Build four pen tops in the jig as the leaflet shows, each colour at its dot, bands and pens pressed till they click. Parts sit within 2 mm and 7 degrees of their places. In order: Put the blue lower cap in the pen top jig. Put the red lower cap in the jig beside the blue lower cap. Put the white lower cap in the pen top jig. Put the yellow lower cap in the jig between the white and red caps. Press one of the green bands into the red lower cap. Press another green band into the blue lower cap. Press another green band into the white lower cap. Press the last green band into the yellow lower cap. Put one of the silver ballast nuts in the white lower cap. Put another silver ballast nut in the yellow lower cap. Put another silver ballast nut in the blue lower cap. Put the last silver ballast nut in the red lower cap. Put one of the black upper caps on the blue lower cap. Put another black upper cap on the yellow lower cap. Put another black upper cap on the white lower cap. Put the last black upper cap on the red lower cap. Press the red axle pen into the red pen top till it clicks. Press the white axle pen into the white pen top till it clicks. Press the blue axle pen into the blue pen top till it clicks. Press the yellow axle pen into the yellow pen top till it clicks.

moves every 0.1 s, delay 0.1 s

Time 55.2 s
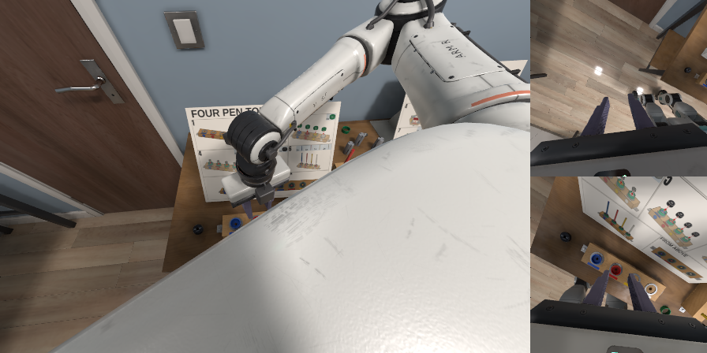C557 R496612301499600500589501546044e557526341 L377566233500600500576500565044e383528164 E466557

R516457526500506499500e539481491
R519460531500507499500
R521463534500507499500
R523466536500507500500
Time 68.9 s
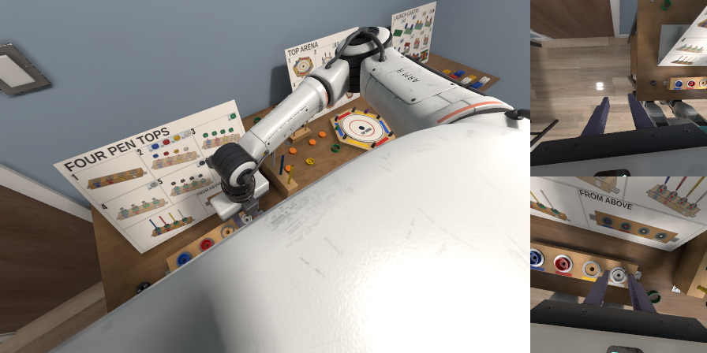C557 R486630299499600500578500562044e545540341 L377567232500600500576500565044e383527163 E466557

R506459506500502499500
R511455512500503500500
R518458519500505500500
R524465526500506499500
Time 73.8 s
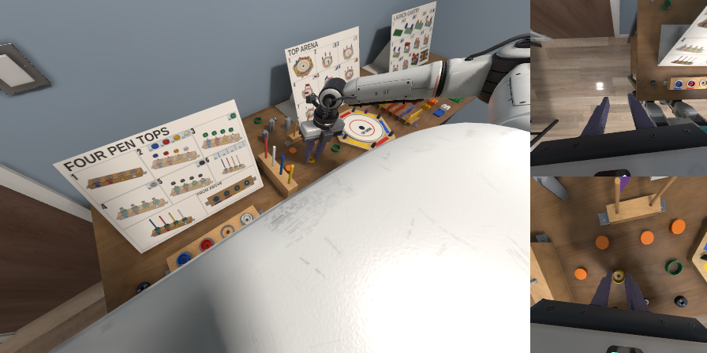C557 R544634360500600500597500526029e602537324 L377566232500600500576500565044e383527163 E466557

R493452493500496500500
R489451489499495500500
R484454484499494499500
R479459479499494499500
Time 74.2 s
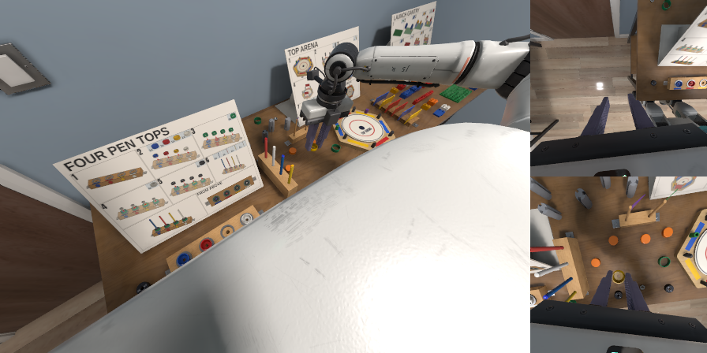C557 R541613357499600501595500531029e606534320 L377566232500600500576500565044e383527163 E466557

R473466473499494500500
R470472469499494500500e486490511
R467480466499494500500e480488515
R464488465499493500500e474488518
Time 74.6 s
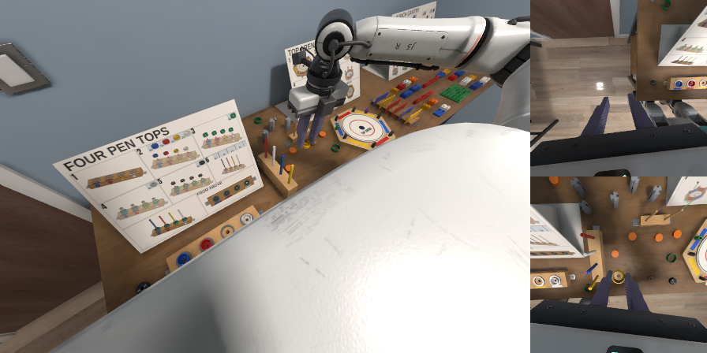C557 R529598345500600501592500540029e602530324 L377566232500600500576500565044e383527163 E466557

R463495464500493500500
R463500463500493501500
R463505464499493501500
R463510465499492501500e458495518
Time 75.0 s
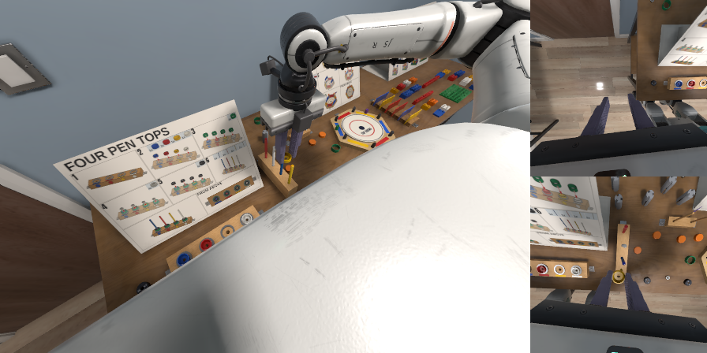C557 R513597329500600501587499550029e589526332 L377567232500600500576500565044e383527163 E466557

R463514465499492501500e454497516
R464516465500492501500e452501514
R464517466500492500500e447502511
R464517466499492501500
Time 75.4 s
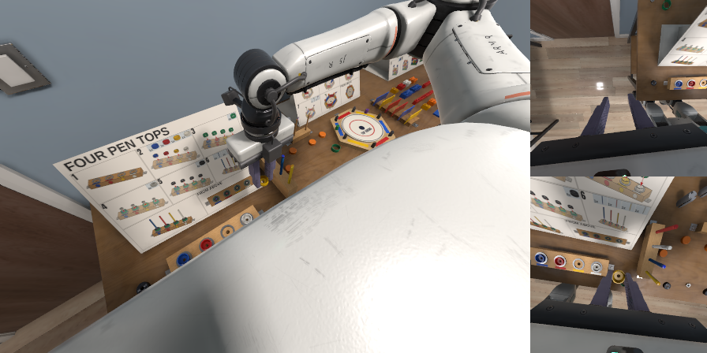C557 R497603313500600501580499560029e569525340 L377566232500600500576500565044e383527163 E466557

R465519466499491501500
R466520466500492501500
R468524468500493501500
R470527471500494501500
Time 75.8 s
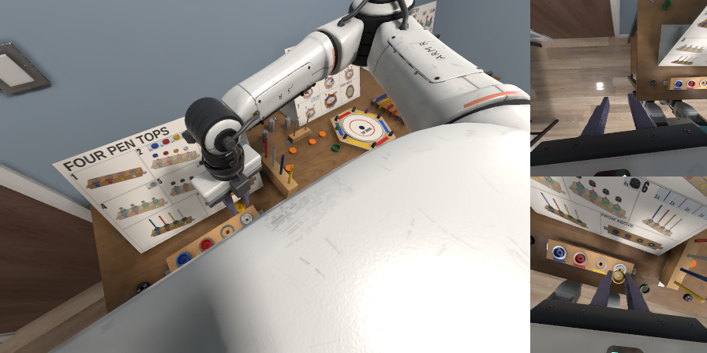C557 R481612299501600500572499569029e544528341 L377566232500600500576500565044e383527163 E466557

R478530478
R486530486499498501500
R494523495e490510496
R498514499e496505498
